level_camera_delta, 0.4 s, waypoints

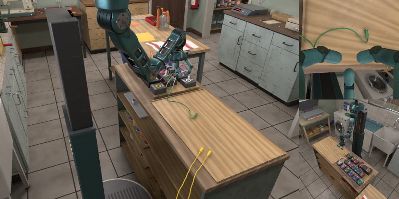R 195 647 1245, 22 93 -31, 16 -35 -92, 28, tips 0 -22 136, 19 11 136, -19 11 137. Base. Camera 1717, 1 54 84, 100 -1 0

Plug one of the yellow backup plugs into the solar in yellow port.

R526534353550515510501t500500500i499500500m500500500 B500500500
